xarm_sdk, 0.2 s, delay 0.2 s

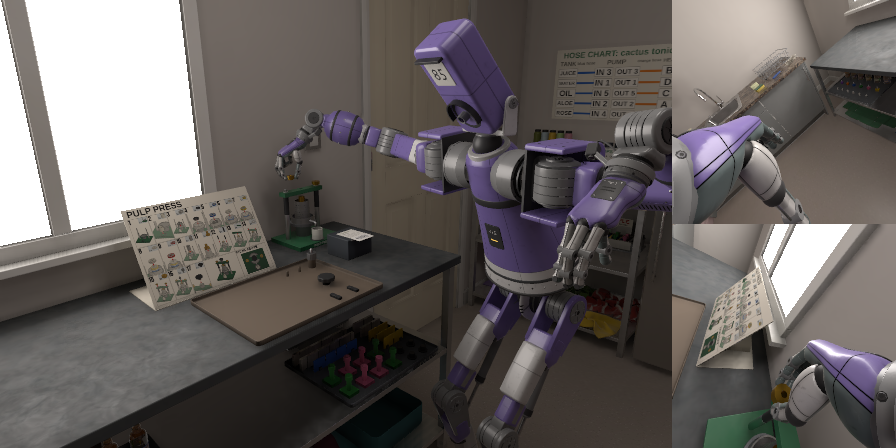R 318 -725 274, 0 1 -100, 95 -32 0, 23, tips 15 26 124, 24 63 126, 6 65 125, -10 42 56. L 329 452 322, 0 0 -100, -100 -9 0, 96, tips 15 12 123, 21 -106 124, 4 -106 125, -13 -107 122. Base. Camera 980 881 611, -44 -85 -29, -88 47 -3
right.set_servo_cartesian([317.6, -724.8, 274.5, -179.9, -0.3, 71.1])
right.set_gripper_position(203)
right.move_thumb(15.1, 26.2, 124.3)
right.move_index(24.3, 63.3, 125.6)
right.move_middle(5.8, 65.0, 125.4)
right.move_ring(-10.4, 42.1, 56.1)
left.set_servo_cartesian([328.8, 452.4, 321.5, 180.0, -0.1, -85.1])
left.set_gripper_position(850)
left.move_thumb(15.1, 12.0, 123.1)
left.move_index(21.1, -105.7, 124.2)
left.move_middle(4.0, -106.2, 125.3)
left.move_ring(-12.5, -106.9, 121.5)
base.move(0.0, 0.0, 0.0)

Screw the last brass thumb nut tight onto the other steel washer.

right.set_servo_cartesian([321.9, -762.4, 250.2, -180.2, 0.0, 60.1])
right.set_gripper_position(71)
right.move_thumb(17.0, 40.1, 121.1)
right.move_index(22.8, 56.4, 123.4)
right.move_middle(5.9, 58.3, 122.8)
right.move_ring(-10.4, 42.1, 56.0)
left.set_servo_cartesian([328.9, 452.4, 321.5, 180.0, -0.1, -85.1])
